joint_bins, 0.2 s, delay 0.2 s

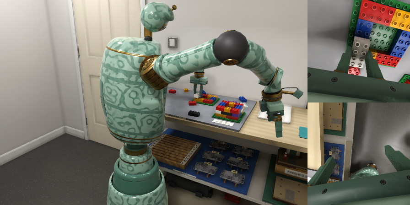R joints -38 127 29 105 115 -59 78, 519 -363 163, 26 -1 -97, -36 -93 -9, 110. L joints 50 55 -41 99 110 -124 123, 478 365 67, -1 -1 -100, 75 -66 0, 30. Torso joints 309. Base. Camera -95 -1096 571, 16 92 -35, 98 -18 -1

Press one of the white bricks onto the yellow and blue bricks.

128 128 128 128 128 128 128 255 125 128 130 128 123 132 124 0 128 128 128 128
